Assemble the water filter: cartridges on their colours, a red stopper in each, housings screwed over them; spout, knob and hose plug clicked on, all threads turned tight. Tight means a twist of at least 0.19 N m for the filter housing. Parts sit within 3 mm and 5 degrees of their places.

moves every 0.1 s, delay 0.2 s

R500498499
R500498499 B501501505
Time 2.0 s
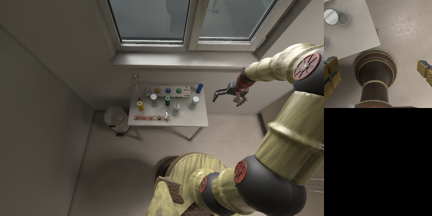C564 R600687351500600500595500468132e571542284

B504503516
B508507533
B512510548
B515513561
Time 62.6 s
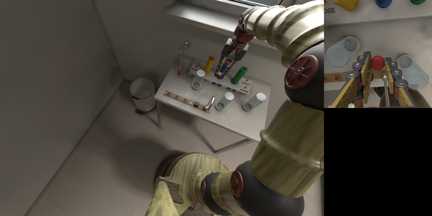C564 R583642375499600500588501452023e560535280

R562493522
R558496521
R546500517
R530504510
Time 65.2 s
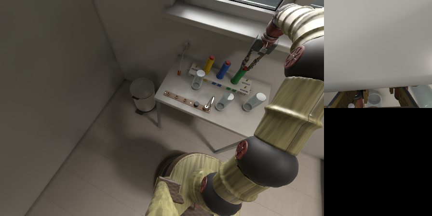C564 R623650390500600500588500452023e579550299

R499500499500500500540
R499500499500500500540
R500500499500500500540
R500500498500500500540
R500500498500500500540
R500499499500500500540
R500499499500500500540
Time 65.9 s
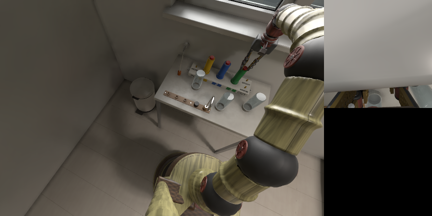C564 R623650390500600500588500452026e579550299

R499499499500500500540
R499498499500500500533
R500497499
hold
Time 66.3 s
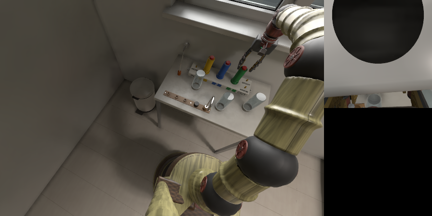C564 R623650390500600500588500452058e579550299

hold
hold
hold
R500495498
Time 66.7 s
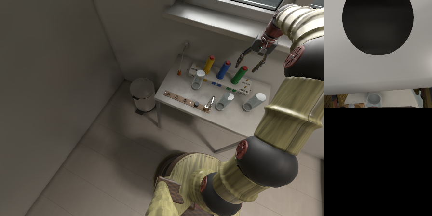C564 R623650390500600500588500452082e579550299

R500488497
R503481488501498500500
R507478473501495500500
R511481456500492500500
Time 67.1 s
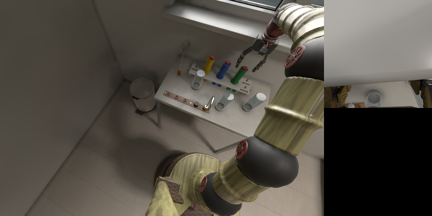C564 R623648389500600500588500452082e579550298

R515487444500490500500
R516496439499489500500
R517502437499488500500
R516507441499489500500
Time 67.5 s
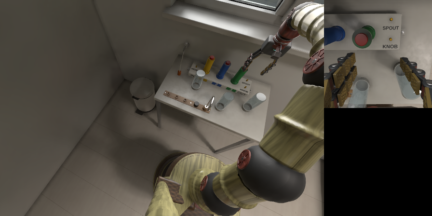C564 R627641374500600501592501461082e577541285

R514510446499490500500
R510511459499492500500
R506512475
R502509489499498499500
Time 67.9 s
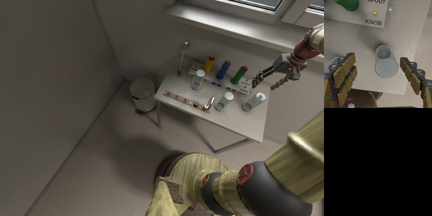C564 R633644350499600501597501476082e575535272

R500504497
hold
hold
R499506499
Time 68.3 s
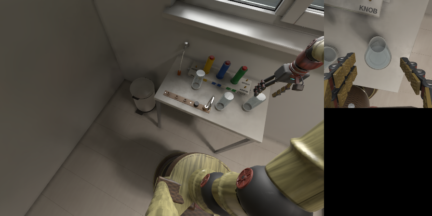C564 R635648344500600500598500481082e575535269

R500514500
R499525500
R500530500
R499528499
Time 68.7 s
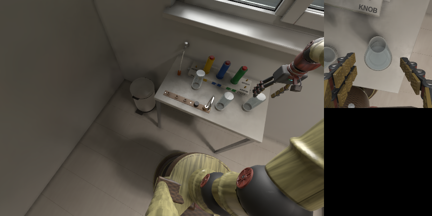C564 R635651344500600500598500481082e576536270

R499520499
R499509499
hold
hold
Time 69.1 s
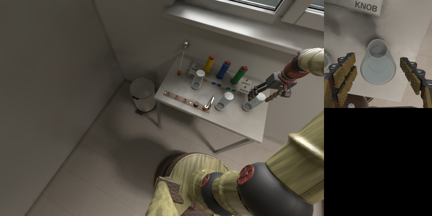C564 R635663344500600500598500481082e579539274

hold
hold
R500498500
hold
R500498500
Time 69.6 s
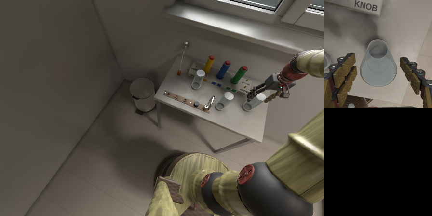C564 R635663344500600500598500481082e579539274

hold
hold
hold
R499499499500500500469
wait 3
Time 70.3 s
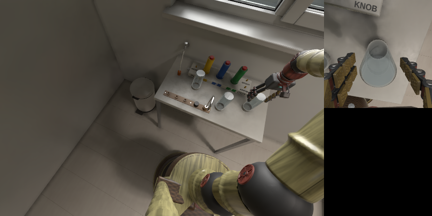C564 R635663344500600500598500481082e579539274

hold
hold
hold
hold
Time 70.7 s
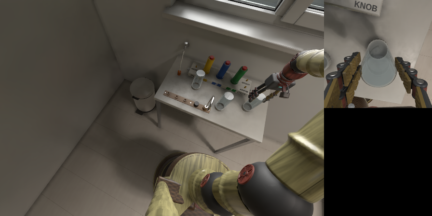C564 R635663344500600500598500481059e579539274

hold
hold
R500494500
R500488500
R499476502
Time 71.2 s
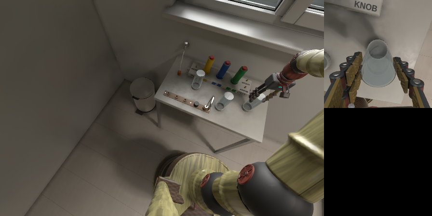C564 R635663344500600500598500481056e579539274

R497462504
R496450512
R494444520
R492444530
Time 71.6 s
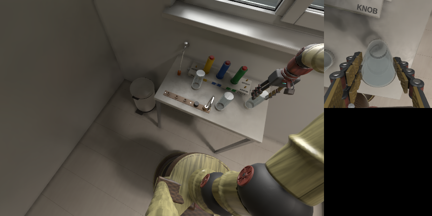C564 R634652346500600500598500481056e576536271

R489448538
R487454543
R486458547
R486462550
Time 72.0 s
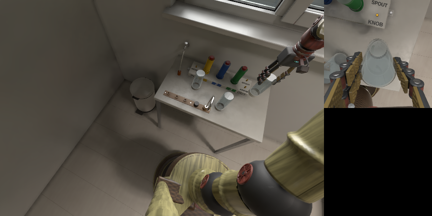C564 R632633357500600500598500481056e574535273

R485466552
R486475548
R488487540
R492499528
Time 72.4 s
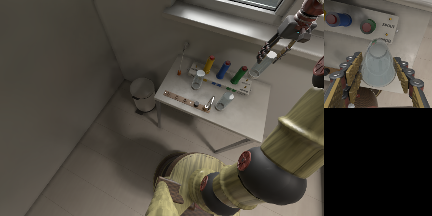C564 R626617377500600499598500481056e576539285

R496507515
R498508504
R499504499
hold
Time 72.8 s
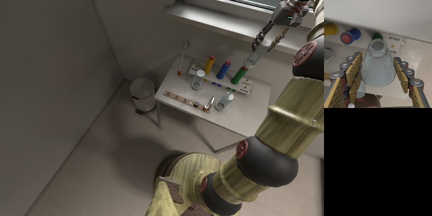C564 R623616389500600499598500481056e577545294

hold
hold
hold
hold
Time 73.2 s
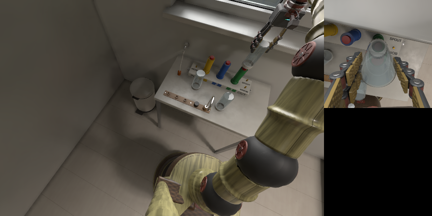C564 R623617390500600500598500481056e577545295

R501498498
hold
hold
hold
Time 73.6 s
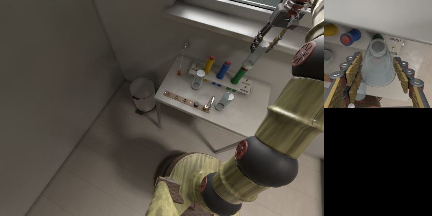C564 R623617390500600500598500481056e577545295

R499506499
R499513498500499500500
R499520498500492500500
R500522498500483500500
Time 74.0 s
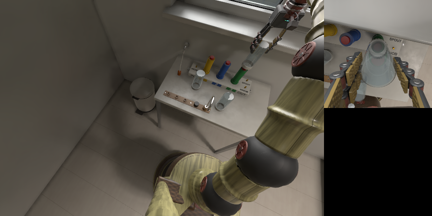C564 R623619390500600500598500481056e577545295

R499523498500471500500
R500522499500462500500
R500521499500457500500
R500522498500455500500
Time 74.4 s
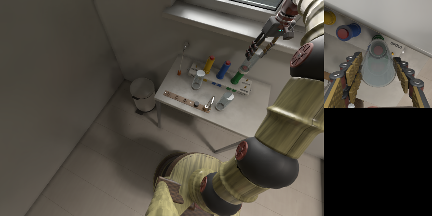C564 R623630390500600500598500519056e577546295

R500521499500455500500
R499521499500455500500
R499521499500455500500
R500521499500455500500
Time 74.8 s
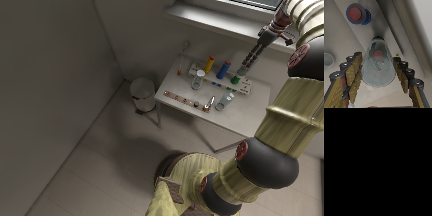C564 R623638390500600499573500568056e578547296

R500519498500461500500
R500517498500468500500
R500514499500480500500
R500512499500490500500
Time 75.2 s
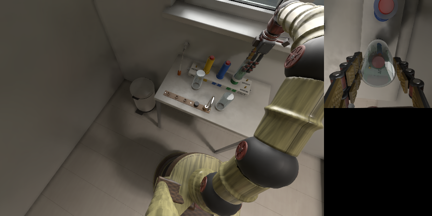C564 R622648389500600499523501597056e578549298

R500511499
R500509499501499500500
R500505498
R499504498501502500500
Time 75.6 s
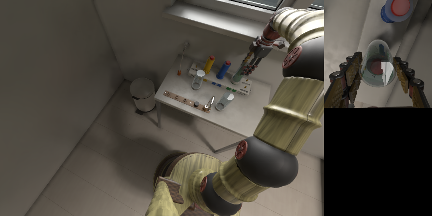C564 R623653389501600499509501600057e579551299

R499504498500515500500
R499504498500530500500
R499504498500545500500
R499504498500554500500
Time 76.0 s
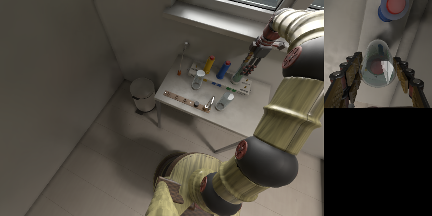C564 R623653390501600500528500596056e579551300

R499504498501558500500
R499504498501559500500
R499503498501559500500
R499503498500559500500
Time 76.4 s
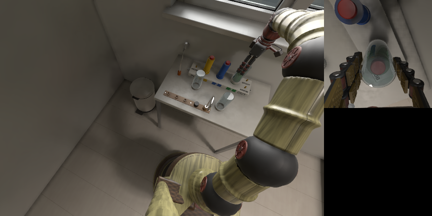C564 R623653390501600500582499557056e579551300

R499503498500559500500
R499503498501559500500
R499503498501559500500
R499503498500559500500
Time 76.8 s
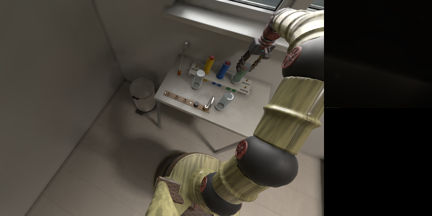C564 R623653390500600500598500478056e579551300

R499503498500559501500
R498503498500559500500
R498503498501559500500
R498502499501559500500
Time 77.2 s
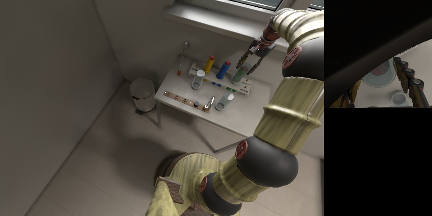C564 R623654390501600500540499409056e579551300

R499502499501559501500
R499502499501558500500
R499502499501551500500
R499502499501541500500
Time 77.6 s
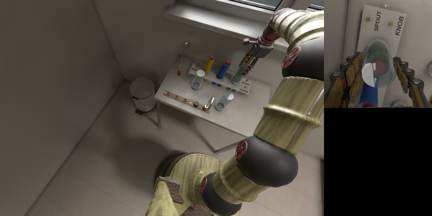C564 R623654390500600499470500405056e579552300

R499502499501524500500
R499502499501510500500
hold
hold
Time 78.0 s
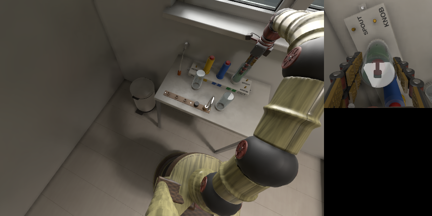C564 R623654390500600499429500429056e579552300

R499502499500500500511
hold
hold
hold
R499498499
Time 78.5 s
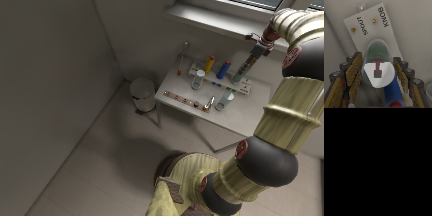C564 R623654390500600499429499429059e579552300

hold
R499497498501498500500
R500498499500485500500
R500499499500470500500
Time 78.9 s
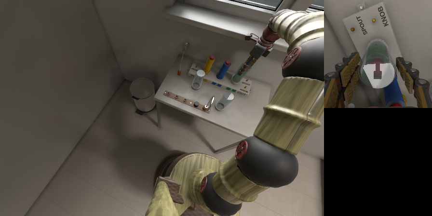C564 R622654389500600500430500429067e579551299

R500499499500456500500
R500498499500447500500
R500497499500443500500
R500498499500442500500
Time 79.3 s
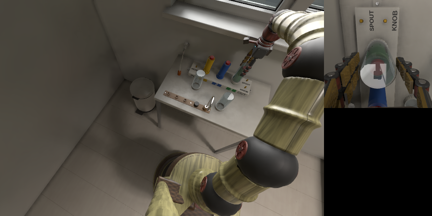C564 R622655389500600500469500405067e579551299

R501498499500442500500
R501498499500442500500
R500498499500443500500
R500498499500443500500
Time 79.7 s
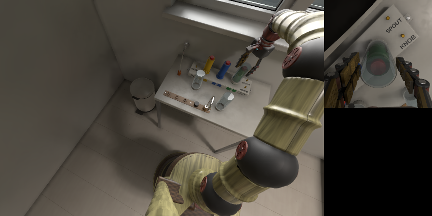C564 R623654389500600500549500413067e579551299

R500498499499442500500
R500498499499442500500
R500499499500442500500
R500498499500442500500
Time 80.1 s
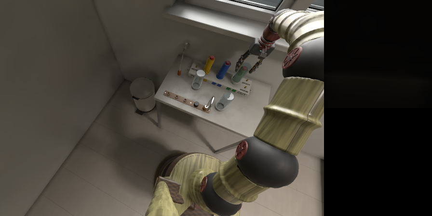C564 R623654389500600500597500477067e579551299

R500498499500442500500
R500498499500442500500
R500498499500443500500
R500498499500444500500
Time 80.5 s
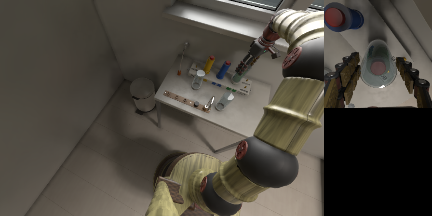C564 R623654389500600500577500564067e579551299

R500498499500450500500
R500498499500459500500
R500498499500476500500
hold
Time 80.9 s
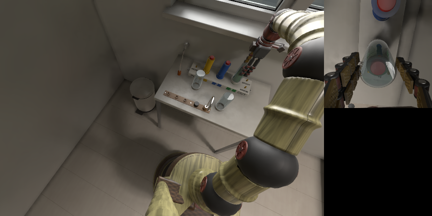C564 R623654389500600500516500599067e579551299

hold
hold
R500499499500500500483
hold
hold
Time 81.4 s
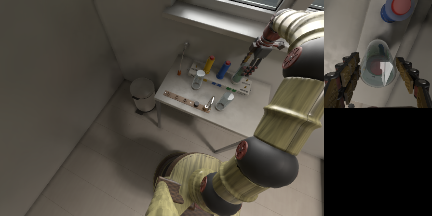C564 R623654390500600500509500600067e579551299

hold
hold
hold
hold
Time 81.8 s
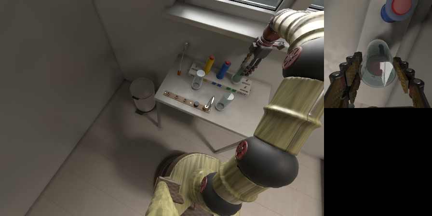C564 R623654390500600500508500600057e579551299

R500498499500500500493
R500498499500508500504
R500498499500523500500
R500498499500538500500
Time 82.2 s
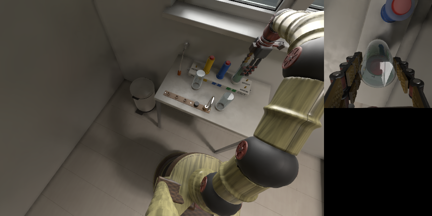C564 R623654390500600500509500600056e579551299

R500498499500550500500
R500498499500556500500
R500498499500557500500
R500498499501557500500
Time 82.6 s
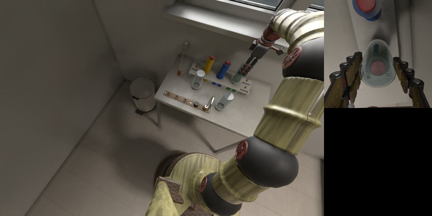C564 R623654389500600500562500578056e579552299

R500498499501558500500
R500498499501558500500
R500498500500558500500
R500498500500558499500
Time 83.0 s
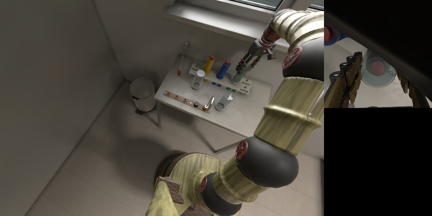C564 R623654389500600500600500508056e579552299

R500498500500558499500
R500498500501558499500
R500498500500558499500
R500498500500558499500
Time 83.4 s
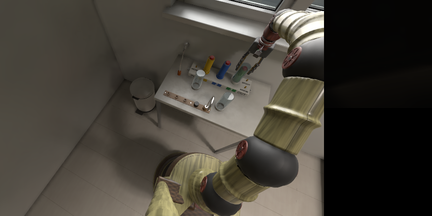C564 R623654390499600500573500432056e579552300

R500498500500558499500
R500498500500557499500
R500498500500557499500
R500498499500554500500
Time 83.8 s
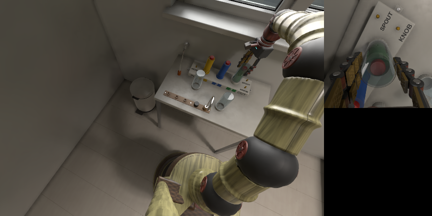C564 R623654390500600500500500400056e579552299

R500498499500547500500
R501498499500533500500
R501498499500516500500
hold
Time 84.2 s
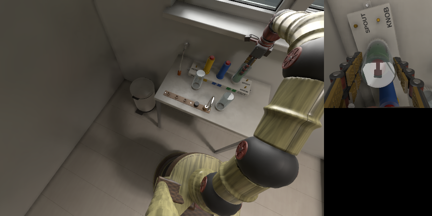C564 R623654389500600500434500425056e579552299

hold
R500498499500499500511
hold
hold
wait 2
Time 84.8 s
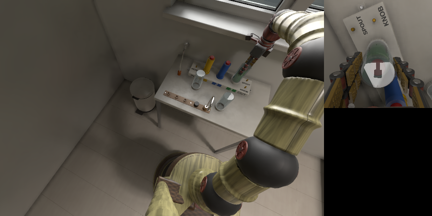C564 R623654389500600500429500430056e579552299

hold
R500498499500498500500
R500498499500485500500
R500498499500470500500
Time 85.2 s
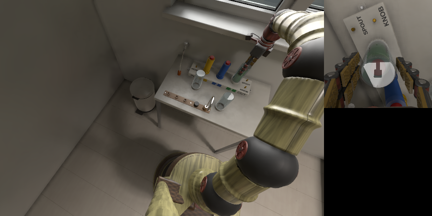C564 R623654390500600500429500430068e579552299

R500499499500455500500
R500499499500447500500
R500499499500443500500
R500498499500442500500
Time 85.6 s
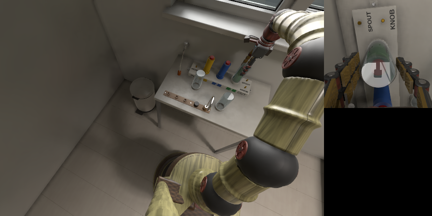C564 R623654390500600500460500408067e579552299

R500498499500442500500
R500498499500442500500
R500498499500442500500
R500498499500443500500
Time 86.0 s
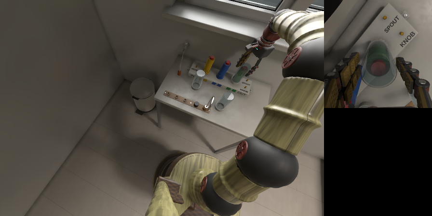C564 R623654390500600500540500408067e579552299

R500499498500443500500
R500499498500442500500
R500498499500442500500
R500498500500442500500
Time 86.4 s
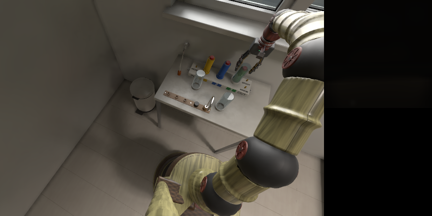C564 R623654390500600500594500467067e579551299

R500498499500442500500
R500499499500442500500
R500498499500443500500
R500499499500444500500
